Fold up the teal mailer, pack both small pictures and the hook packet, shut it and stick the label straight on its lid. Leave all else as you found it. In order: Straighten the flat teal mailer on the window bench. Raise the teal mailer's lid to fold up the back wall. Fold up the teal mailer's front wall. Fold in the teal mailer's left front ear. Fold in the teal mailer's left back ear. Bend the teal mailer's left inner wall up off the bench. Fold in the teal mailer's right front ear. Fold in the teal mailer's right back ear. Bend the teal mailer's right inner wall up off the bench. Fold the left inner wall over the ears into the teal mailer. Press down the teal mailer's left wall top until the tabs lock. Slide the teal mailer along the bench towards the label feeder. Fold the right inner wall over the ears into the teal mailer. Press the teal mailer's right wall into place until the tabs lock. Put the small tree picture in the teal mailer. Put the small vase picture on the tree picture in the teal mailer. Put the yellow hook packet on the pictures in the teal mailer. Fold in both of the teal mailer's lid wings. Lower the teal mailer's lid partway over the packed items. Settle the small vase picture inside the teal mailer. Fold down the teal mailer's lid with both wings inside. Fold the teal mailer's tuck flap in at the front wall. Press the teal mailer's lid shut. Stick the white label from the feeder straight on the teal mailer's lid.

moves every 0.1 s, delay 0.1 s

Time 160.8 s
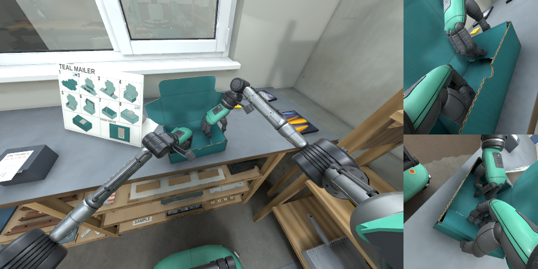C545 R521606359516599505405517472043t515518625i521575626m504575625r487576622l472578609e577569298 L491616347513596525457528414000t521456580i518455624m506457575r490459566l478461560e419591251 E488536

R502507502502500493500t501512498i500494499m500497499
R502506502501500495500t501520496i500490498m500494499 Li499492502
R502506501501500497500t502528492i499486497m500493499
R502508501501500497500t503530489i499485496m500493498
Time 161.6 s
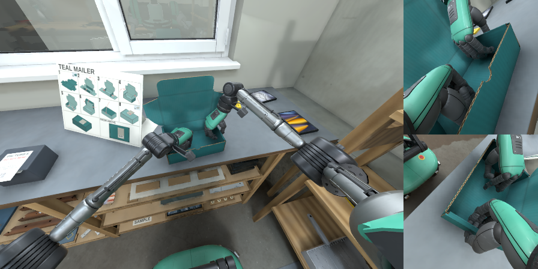C545 R524610360530595510410532472007t516539620i520559623m504562622r487566622l473568609e576569298 L491616347512596525457528414000t521456580i517453624m506457575r490459566l478461560e419591251 E488536

R503504502498499504500t502520492i500486495m501495499
R503504502498500506500i500485495m501494499r500497500l500497500
R503504502498500507500t501520491i499484494m501494498r500498500l500498500
R503504501497500506500t501521491i499483494m500492497r500497500l500498500
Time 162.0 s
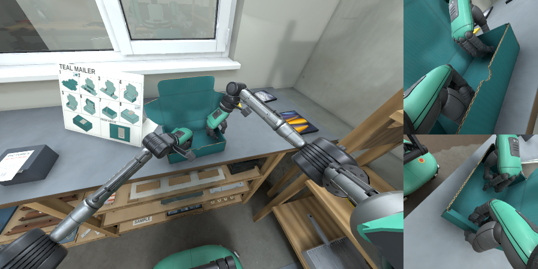C545 R524610360524597509408526470005t516540620i521560623m505561623r487561622l472563609e577569298 L491616347513596525457528414000t521456580i517451625m506457575r490459566l478461560e419591251 E488536

R503503501497500506500r501494498l500498500 Li499492502
R503503502497500506500
R503503502498500506500t501521491i500482493m500491497r501494498l500498500
R502504501500500501500
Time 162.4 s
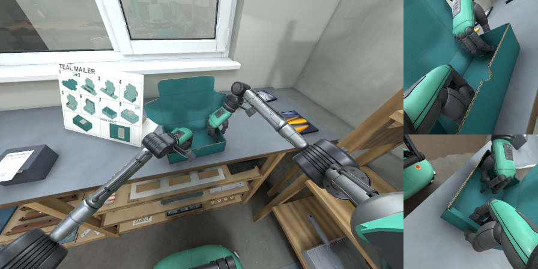C545 R525610360516599505406516469004t516541621i521560624m504560624r488560622l472560609e578570298 L491616347513596525457528414000t521456580i517451625m506457575r490459566l478461560e419591251 E488536

R501504501501501496500
R501505501502501493500t501522490i498481492m501490495l500499500
R501505501502500493500 Li498493502
hold
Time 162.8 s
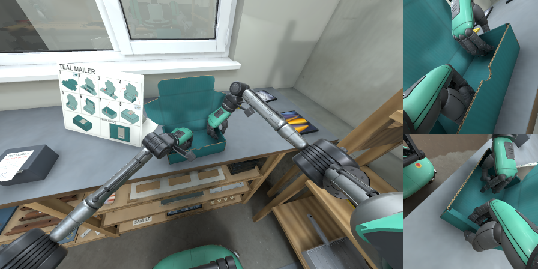C545 R524610360520598507407521469004t516540621i522558624m504559624r488559622l472559609e578569298 L491616347513596525457528414000t521456580i517451625m506457575r490459566l478461560e420591251 E488536

Li499494502
hold
hold
L499489501500499500500i499495501
R502505502 L499471500500498500500
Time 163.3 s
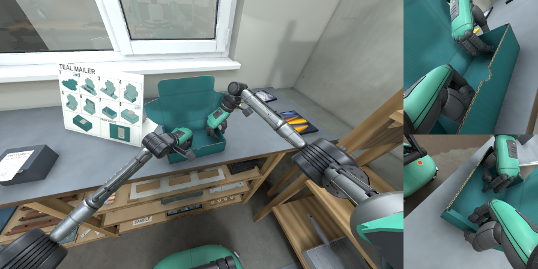C545 R524610360522597508408523469005t516539622i521558624m504559623r488559622l472558609e577569298 L491616347513596525457528414000t521456580i517450625m506457575r490459566l478461560e420591251 E488536

R501504502500501499500 L502457498502496499500i500501500
R500503502 L505457494503494499500i500500501
R499503502t500524490i499483493m500490495 L508458491503491499500i501504499e507498506
R499503502 L512461490504489499500i501506498e512499508
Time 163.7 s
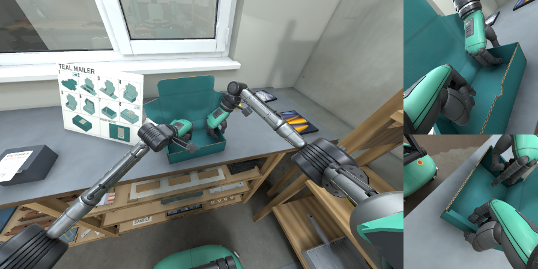C545 R524610360523597508408524470005t516539622i521558624m505558623r488558622l472558609e577569298 L491602345512595528462531413000t521456580i516446626m506457575r490459566l478461560e420590253 E488536

L524474489504486499500
Ri498485494r500496498 L537488488503484499500i500499500
L545495489503483500500i500498501
L547496491504484500500i500498501
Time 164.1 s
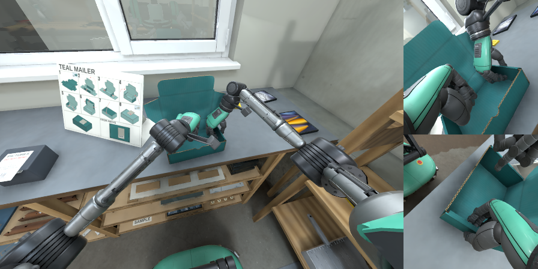C545 R524610361523597508408524470004t515538623i522556624m504557623r488557621l472558609e576569298 L500591341508593535480536409000t521456580i518454624m506457575r490459566l478461560e429592256 E488536

L545501499504485500500e545496513
L542508508502487500500e537486521
L537515517501490500500e527479525
L530520520501493500500e520477523
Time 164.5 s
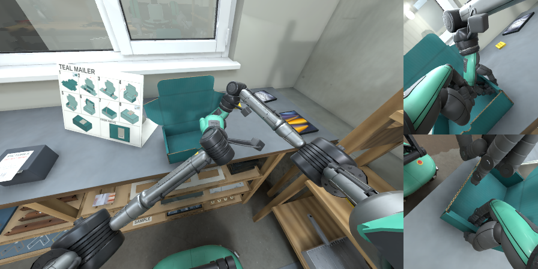C545 R523610361523597508408524470004t515538623i520556624m504557623r487557621l472558609e576569298 L518591340500592540499540408000t521456580i518452625m506457575r490459566l478461560e448590262 E488536

L517518514e509484515
L506514506e500492508
L500510501e495496504
L499509501e495497504
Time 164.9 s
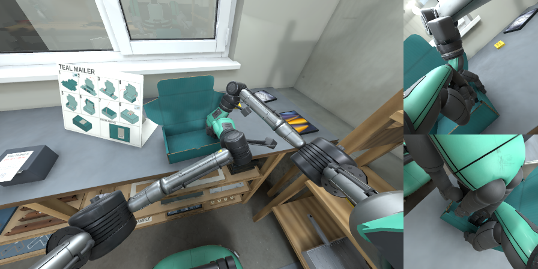C545 R523610361523597508408524470004t515538623i520557624m504557623r487557621l472558609e576569298 L526597346497591541505541409000t521456580i518452625m506457575r490459566l478461560e452584268 E488536

L500508501e495496504
Rt500520492i500489496m501493496r500498499 L499511501499500500500e496497504
Rt500507498i500496499m500498499r500499500 L499513501i499500500e496497503
Rt500499500i500501500m500501500r500501500l500501500 L499516502e496498503
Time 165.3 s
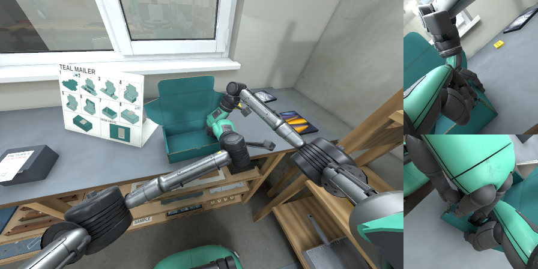C545 R524610361523597508408524470005t515537623i520557624m504557623r487557621l472558609e576569299 L527599346498591542505542409000t521456580i517452625m506457575r490459566l478461560e451582271 E488536

Rt502510497i500498499m500502501l500499500
Rt504525490i500490496m500498500r501498500
Rt505535483i499484493m500494498r501497499
Rt505533484m500493497r501496499
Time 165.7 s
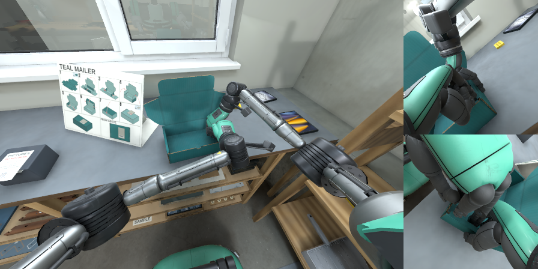C545 R524610361523597508408525470006t515537623i521558624m504559623r487558621l472558609e576569299 L527599346498591542505542410000t521456580i517451625m506457575r490459566l478461560e450581272 E488536

Rt502516494i500492497m500497499r500498499 Li500501499
Rt500499500i501500500m501500500r499500500 Li500502499
Rt500498500i501501500m500501500r500501500l500502500
Rt500498500i500502500m500502500r500502500l500503500 Li500499500
